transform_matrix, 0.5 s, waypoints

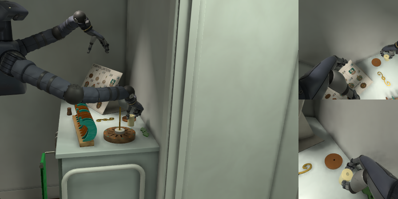R 673 -265 1008, -11 29 -95, 94 34 0, 33, tips 15 23 124, 24 71 125, 6 71 125, -10 40 60, -21 39 54. L 548 -27 1360, 0 0 -100, -100 0 0, 96, tips 15 12 123, 21 -106 124, 4 -106 125, -13 -107 122, -28 -104 102. Base. Camera -3 -1717 1592, 46 84 -28, 88 -46 5
right matrix: -0.324 0.940 -0.106 0.673 0.894 0.341 0.291 -0.265 0.310 -0.001 -0.951 1.008; gripper: 0.033; thumb: 0.015 0.023 0.124; index: 0.024 0.071 0.125; middle: 0.006 0.071 0.125; ring: -0.010 0.040 0.060; little: -0.021 0.039 0.054
left matrix: 0.001 -1.000 -0.001 0.548 -1.000 -0.001 0.000 -0.027 0.000 0.001 -1.000 1.360; gripper: 0.096; thumb: 0.015 0.012 0.123; index: 0.021 -0.106 0.124; middle: 0.004 -0.106 0.125; ring: -0.013 -0.107 0.122; little: -0.028 -0.104 0.102
base: 0.000 0.000 0.000

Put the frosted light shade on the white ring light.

right matrix: -0.332 0.937 -0.108 0.665 0.891 0.349 0.289 -0.272 0.309 0.000 -0.951 1.081; gripper: 0.018; thumb: 0.016 0.036 0.121; index: 0.023 0.065 0.124; middle: 0.006 0.065 0.123; ring: -0.011 0.042 0.056; little: -0.021 0.040 0.052
left matrix: 0.001 -1.000 0.000 0.548 -1.000 -0.001 0.000 -0.027 0.000 0.000 -1.000 1.360
